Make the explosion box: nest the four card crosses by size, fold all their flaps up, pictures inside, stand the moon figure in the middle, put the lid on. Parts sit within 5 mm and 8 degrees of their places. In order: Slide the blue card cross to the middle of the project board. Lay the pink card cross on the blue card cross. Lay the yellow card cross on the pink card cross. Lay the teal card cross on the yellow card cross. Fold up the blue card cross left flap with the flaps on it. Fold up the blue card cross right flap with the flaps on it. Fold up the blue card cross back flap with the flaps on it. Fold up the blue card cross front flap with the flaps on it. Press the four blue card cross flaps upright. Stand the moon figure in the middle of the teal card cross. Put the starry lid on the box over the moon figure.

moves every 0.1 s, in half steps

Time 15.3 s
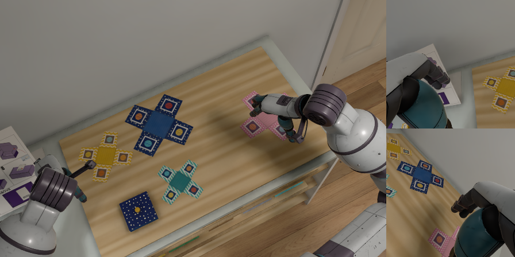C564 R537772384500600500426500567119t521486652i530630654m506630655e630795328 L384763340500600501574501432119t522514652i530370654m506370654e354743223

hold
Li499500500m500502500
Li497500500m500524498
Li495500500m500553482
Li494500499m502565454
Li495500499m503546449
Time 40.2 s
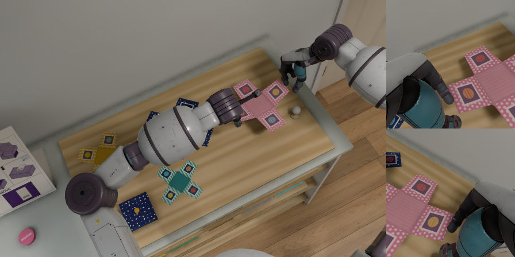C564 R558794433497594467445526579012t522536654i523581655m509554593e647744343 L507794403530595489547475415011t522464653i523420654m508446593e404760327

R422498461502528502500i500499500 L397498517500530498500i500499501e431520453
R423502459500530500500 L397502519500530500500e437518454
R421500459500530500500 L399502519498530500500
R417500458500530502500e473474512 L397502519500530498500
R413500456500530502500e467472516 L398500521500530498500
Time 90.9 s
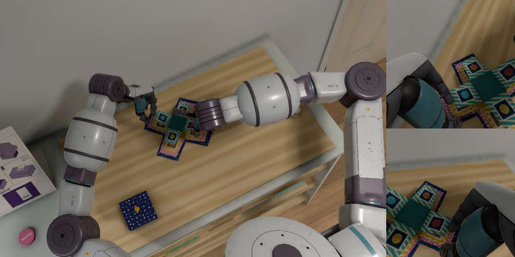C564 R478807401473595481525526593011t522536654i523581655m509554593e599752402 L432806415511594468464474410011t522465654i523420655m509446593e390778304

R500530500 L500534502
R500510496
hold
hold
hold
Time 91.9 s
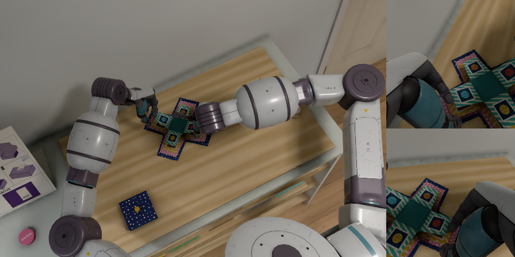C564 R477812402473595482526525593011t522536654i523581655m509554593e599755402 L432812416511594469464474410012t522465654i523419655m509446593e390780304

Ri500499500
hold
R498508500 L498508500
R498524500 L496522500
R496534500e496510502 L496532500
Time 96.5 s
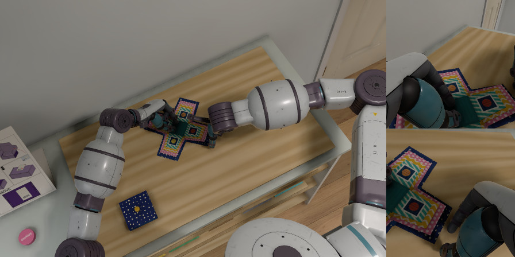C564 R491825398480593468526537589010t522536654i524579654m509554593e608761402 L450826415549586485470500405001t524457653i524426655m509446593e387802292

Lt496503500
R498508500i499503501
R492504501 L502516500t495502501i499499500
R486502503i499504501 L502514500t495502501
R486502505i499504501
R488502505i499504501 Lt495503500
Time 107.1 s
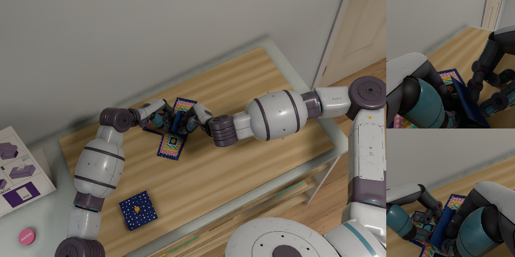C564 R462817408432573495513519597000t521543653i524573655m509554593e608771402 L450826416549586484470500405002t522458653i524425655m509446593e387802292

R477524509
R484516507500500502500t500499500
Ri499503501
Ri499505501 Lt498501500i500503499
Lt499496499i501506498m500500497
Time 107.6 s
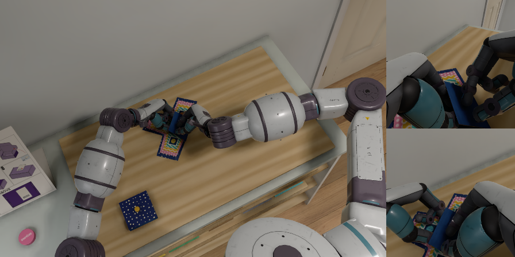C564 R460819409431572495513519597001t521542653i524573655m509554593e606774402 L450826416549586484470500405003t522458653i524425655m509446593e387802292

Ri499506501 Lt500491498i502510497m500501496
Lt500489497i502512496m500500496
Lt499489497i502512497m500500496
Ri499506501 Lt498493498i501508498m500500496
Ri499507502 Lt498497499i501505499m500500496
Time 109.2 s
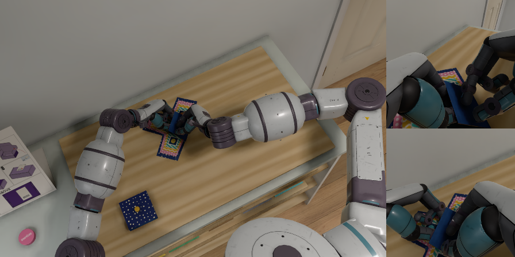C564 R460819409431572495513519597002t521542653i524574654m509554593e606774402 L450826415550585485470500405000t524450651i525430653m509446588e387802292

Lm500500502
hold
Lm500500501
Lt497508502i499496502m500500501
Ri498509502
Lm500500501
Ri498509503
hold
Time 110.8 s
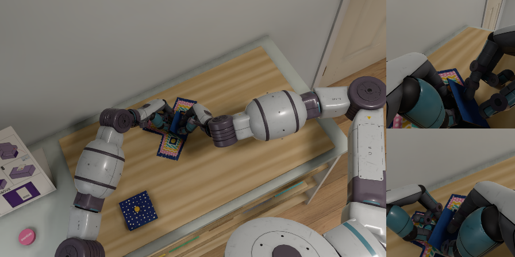C564 R463816408434575494514519597006t521542653i523582657m509554593e607772402 L450826416550585485470500405000t524454652i524429654m509446591e387802292

R537472490492500473500i500502499
R541478489490500471500i500499499e498450498
R541486489492500473500i500497500e502458498 L502512500
R543482489493500482500i501494499e514470495 L502502500
R543474489497500490500i501493499e525476492 L500486500
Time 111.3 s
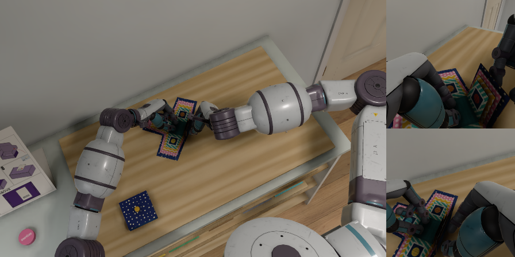C564 R473812405449586489518523596005t521542653i523580656m509554593e609762402 L450826416549585484470500405000t523455652i524428655m509446591e387802292

R533460492e527476492 L488454503
R520462493e516476493 L471426508i500498500m500500502
R508474497e504486496 L457410513i500499500
R498490502500500496500 L449412517500500502500t500501500i500499500
R481504513501502484500 L451452517493504516500t500504500i499496500
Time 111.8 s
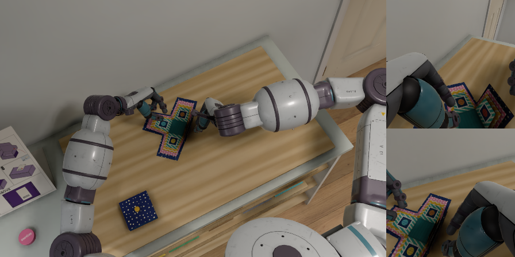C564 R478805403451587489519522596002t521542653i524575655m509554593e612758400 L442808418549586484470500405002t521458653i524426655m509446593e387793295

R462500526502502474500 L455482519490506527500t500507500i499494500
R450502529504504466500 L455504517488508533500
R448504527506504464500 L453508513488508535500t500503500
R448500523508504464500 L451504509486508535500
R451502519508504464500e386458493 L454504505486508535500e518448533
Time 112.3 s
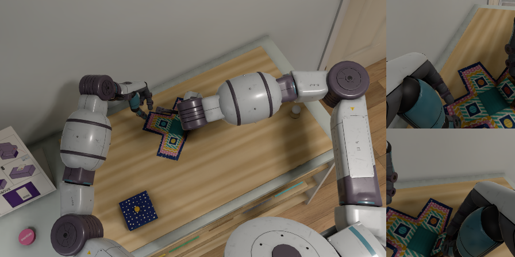C564 R466805411480598494527512596002t521542653i524575655m509554593e586750402 L427807421520593470466478408011t521464653i523420655m509446593e391781305

R453502517510504467500e387460487 L458510503486508535500e518450531
R455502513510504469500e395468483 L460520501486508531500
R465500510507502478500e425484487 L470548500489506521500
R478502507505502488500e454492491 L480574501493504514500
Re482500497 L490558499
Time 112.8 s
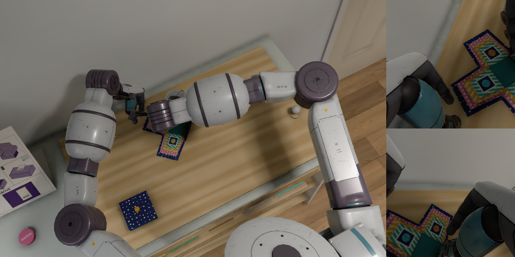C564 R458806414501600499531500595002t521542653i524575655m509554593e564743399 L418819421500592461467463413011t521464653i523420655m509446593e395776311

hold
L502498500
hold
hold
hold
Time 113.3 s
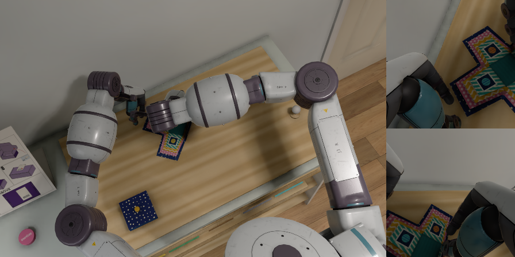C564 R458806414500600500531500595002t521542653i524575655m509554593e564743399 L418819421499592461468463413011t521464653i523420655m509446593e395777310

hold
L500502502
hold
hold
R498500500
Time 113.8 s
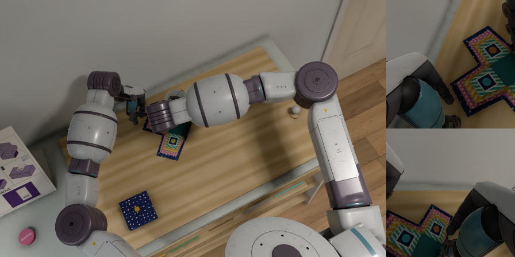C564 R458806414500600500531500595002t521542653i524575655m509554593e564743399 L418820421499592461468463413011t521464653i523420655m509446593e395777311

hold
R500520500500498500500 L498506498500498502500
R500556500502496500500 L496516498502496504500
R500580500e497536508 L496524498502496506500
R500580500500498500500e498532506 L498526498
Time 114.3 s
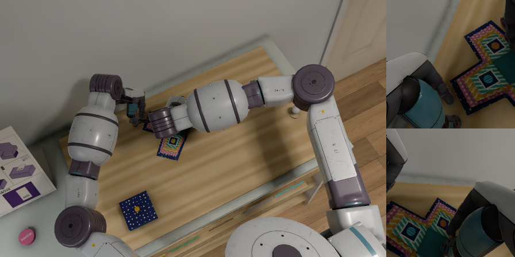C564 R458818414500600500529499596002t521542653i524575655m509554593e563748400 L418823421497592462471462412011t521464653i523420655m509446593e394778309

R500562500 L500522498
R502542500 L502518500
R500524498 L502512500
R500520498 Li500498500
R500518500 L500508498i499496500
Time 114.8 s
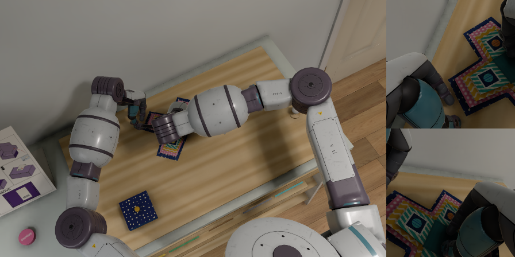C564 R458825414500600501529499596002t521542653i524575655m509554593e563753401 L418825420497592462471463412010t521465653i523422654m509446593e394780309

hold
Li499496501
Li499496501
Li499495501
R502518500502500506500
R506518498505500518500 L502504500i499494501
R510518499506500528500
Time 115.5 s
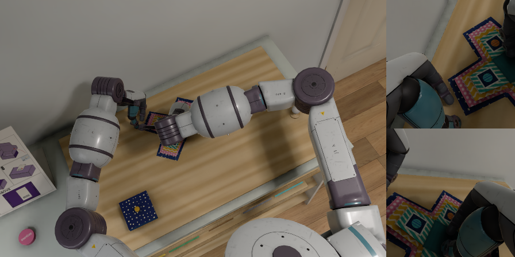C564 R458825413496600502529499596002t521542653i524575655m509554593e566755402 L418825420497593462471463412011t521465653i523421654m509446593e394780309

R512518497508500533500t501503499i501496499m500500499e559520510 L504504500
R512518497510500535500t501505499i501493498m500499496e562520508 L506504500i499495501
R512518499510500537500t501505499
R512518501510500537500i500496499m500500496 L504506502i499495501
R512520501510500537500t499495502i499505502m500500503 L504506502
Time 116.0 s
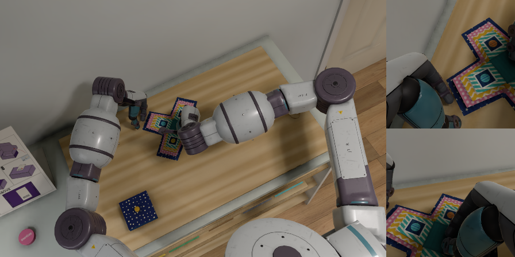C564 R460826413465593511529500596000t522546652i525569653m509554589e583760404 L419825420497592462471463412012t521465653i523419655m509446593e394779309

R508518501508500529500t499494502 L506506500i499496501
R504518502505500514500t498493502m500501504 L506506500
Rt497493501i500503500m500501503 L506508500
Rt496492501 L504508500
Rt495492502i499503501 L504508500i499497501
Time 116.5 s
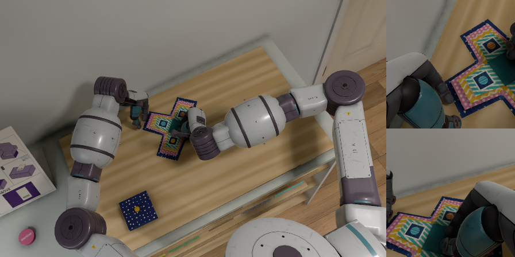C564 R461826413451586515529500596000t524545652i524573654m509554594e590765404 L420825420497593462471463412012t521465653i523418655m509446593e394780309

Rt495491502i499503501 Li500497501
hold
Rt495490502m500500499 Li500498501
Rt494490502
Rt494489502 L504506500
L504502500
Rt493488502 L504494498498500498500i500498500
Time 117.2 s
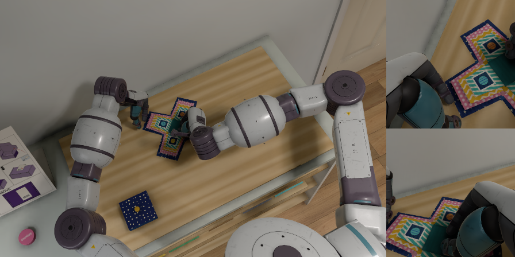C564 R461826413450585515529500596000t523544653i524575655m509554593e590765404 L420825420497593462471463412012t521465653i523419656m509446593e393779309

L506486498
Rt493488502 L508478501
Rt493487502 L512470501i500501499
Ri500499500 L516466499498502496500
L520466495497502492500i500501499
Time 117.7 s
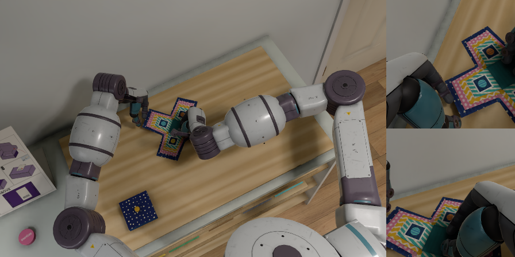C564 R461826413450585515529500596002t522543653i524576655m509554593e590765404 L422818419498592462472463412013t521465653i523417655m509446593e394777309

Rt493487503 L524468496495502484500
L526470494493502480500i500502500
L529476492492502475500i500501500
L533482492490502471500
Rt493487501 L533490492490502471500e506512506
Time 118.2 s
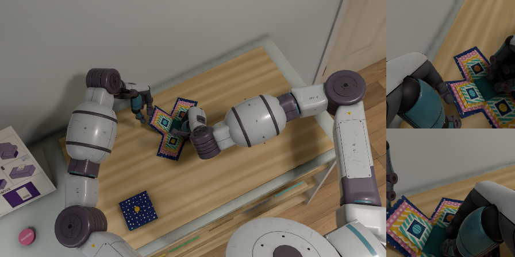C564 R461825413450585515529500596002t522542654i524575655m509554593e590765404 L428810418512590459466465413011t521465653i523420654m509446593e395777310

L535498490490502471500e504516504
L535506488490500471500i500498501
L535514488490500473500
Rt492487502 L531518492493498478500t500497500i500500501
L524522496501496480500t500495500i500504500
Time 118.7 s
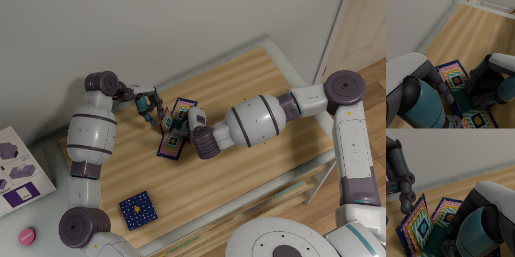C564 R461826413450585515529500596002t522542653i524575655m509554593e590765404 L438809415532582453457468415011t521465653i523420655m509446593e395784310

L518526497505492480500i500505500
Rt492487501 L516526495507490478500t500499500i500501500
L518528495505492478500t501494498i501506498m500500498
L522530495499496478500t501487496i502512496m500501496
L524530496495500482500t502483495i503516495
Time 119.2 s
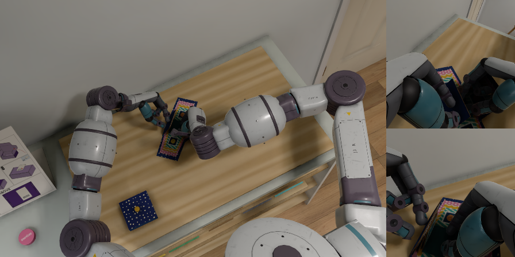C564 R461826413450585515529500596003t521542653i524575655m509554593e590765404 L445815413551575458458480412000t522455651i525430653m509446591e393795304

L526528496497500488500t501486495i502513495m500500496
L518520495t501493498i501507498m500500496
Lt499500500i500499501m500500496
L500504500t499509502i498490503m500499506
Lt499509503m500500504
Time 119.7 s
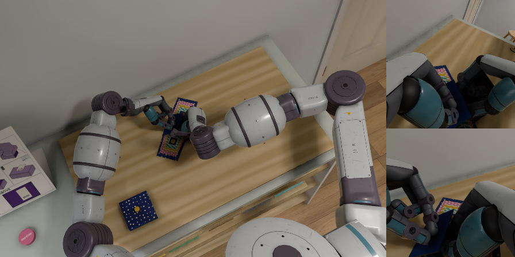C564 R461826413450585515529500596003t521541653i524575655m509554593e590765404 L449819412555572458457481412000t522453651i525433653m509446587e393799303

Li499491502m500499506
Li499494502
hold
Lt500499500
Ri500499499
hold
Li499496501
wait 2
Li499495501
Rm500500499
Rt492488502
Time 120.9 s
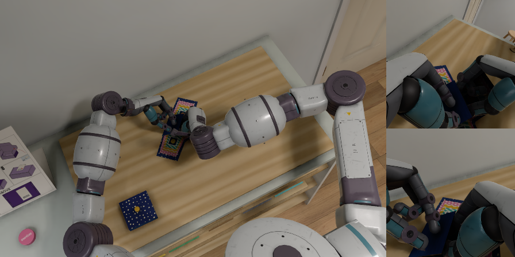C564 R461826413450585515529500596002t522541653i524574654m509554593e590765404 L449819412555572458457481412003t521459653i524426655m509446593e393799303

Ri500500501
Ri500501501
hold
hold
Ri500499500
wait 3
Ri500498499
hold
hold
Rt491489502
hold
L498502504i499495501
L488492507500500504500e498482504
Rt492488501e492498499 L475480510501500510500e496468506
L465472512505500518500e494458506
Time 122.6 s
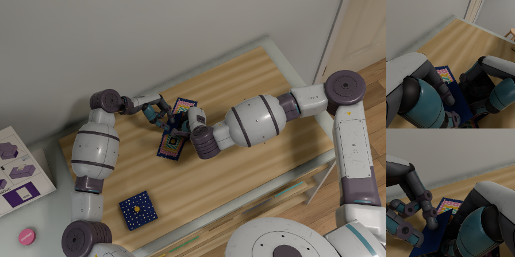C564 R461825413450585515529500596002t521542654i524574655m509554592e590764404 L446817413553574458457480412005t521459653i523422656m509445593e393796304

R496520498500500496500i500501500 L461474511506500524500i500500501
R494518500497500484500m500500501 L459480513508500527500i500501500
R488516501492500469500 L457488515508502525500i500503500
R484516503489500459500 L455484515505502518500i500503499
R486514503489500459500t492489500 L455476513i500503499
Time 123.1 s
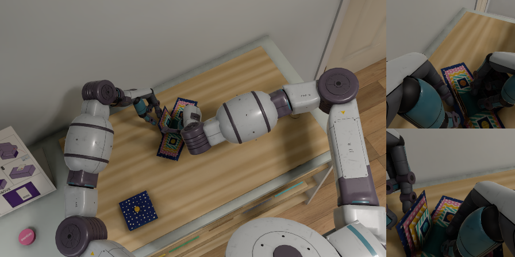C564 R460825413465593510529500596003t521541654i524575655m509554593e582760404 L435811416536585462461477411004t521459653i523423656m509445593e392786306

R490506501494500472500e450474495 L465468512502500504500
R498492500t494489501e480480497 L479462509
R508462499e502472496 L492472503
R518430497t503503500e518460495 L498488500
R520408495t506509499e526450494 Le500498498
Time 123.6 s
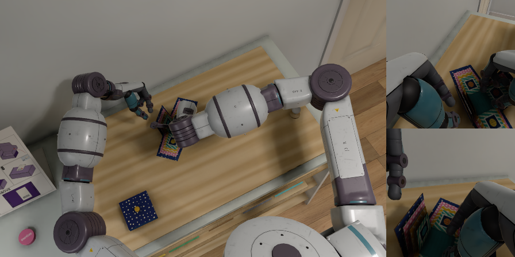C564 R461818413477597508529500596012t515532654i524575655m509554593e577752403 L430804418535586463462477411003t521459653i524425655m509445593e392781307

R522414493500498498500t506509499e530460494 L500504496500498500500t500501500i500499500
R516440503500486502500t504506499e540472495 L495502488500486502500t500504500i499496500
R511480509500472504500t502503500 L490504475498472506500t500506500i499494500e465496448
R507498511500464506500 L490502465497464508500
R507498512501462508500 L492500463499462510500
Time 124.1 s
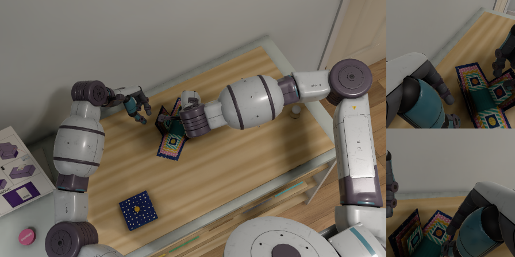C564 R465805414474596504512500599003t521541653i524575655m509554593e589747402 L428805413537587468478475406011t521464653i523420655m509445593e387781298

R509504513499460508500 L494506462497462510500
R507504516499460508500 L494504462497464508500
R505502518497462508500 L498504462495464508500
R503502516497462508500 L501504460495464508500
R501502516497462510500e551522493 L505502460495464508500e481480457
